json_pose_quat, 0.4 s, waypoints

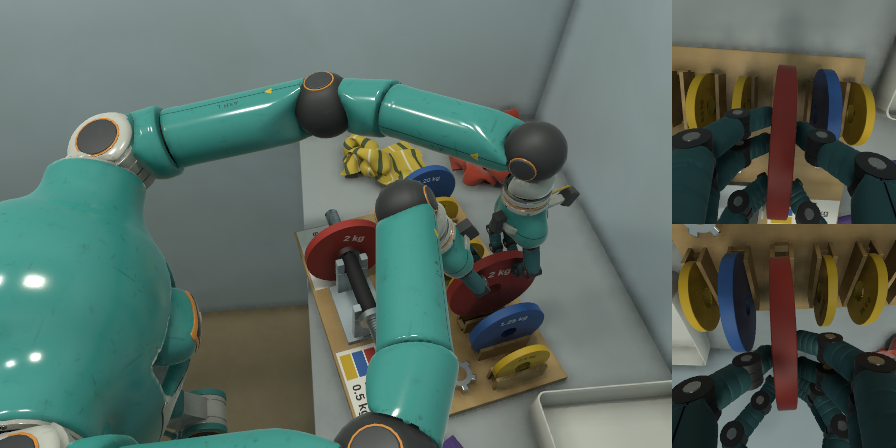R 604 46 182, 56 11 -82, -19 98 0, 10, tips 0 -13 145, 12 14 146, -12 13 146. L 664 56 188, 15 3 -99, 18 -98 0, 10, tips 0 13 144, 12 -14 146, -12 -14 146. Base. Camera 349 -384 826, 7 65 -76, 99 -12 -1
{"right": {"position": [0.604, 0.046, 0.182], "rotation": [0.298, -0.091, 0.950, 0.031], "gripper": 0.010, "thumb": [0.000, -0.013, 0.145], "index": [0.012, 0.014, 0.146], "middle": [-0.012, 0.013, 0.146]}, "left": {"position": [0.664, 0.056, 0.188], "rotation": [0.008, -0.993, -0.093, -0.074], "gripper": 0.010, "thumb": [0.000, 0.013, 0.144], "index": [0.012, -0.014, 0.146], "middle": [-0.012, -0.014, 0.146]}, "base": [0.000, 0.000, 0.000]}

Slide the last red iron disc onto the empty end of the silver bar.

{"right": {"position": [0.542, -0.011, 0.253], "rotation": [0.262, -0.097, 0.960, 0.026], "gripper": 0.000, "thumb": [0.000, 0.017, 0.126], "index": [0.012, -0.011, 0.134], "middle": [-0.012, -0.011, 0.134]}, "left": {"position": [0.603, 0.001, 0.258], "rotation": [0.007, -0.994, -0.099, -0.039], "gripper": 0.000, "thumb": [0.000, -0.016, 0.126], "index": [0.012, 0.010, 0.134], "middle": [-0.012, 0.010, 0.134]}}
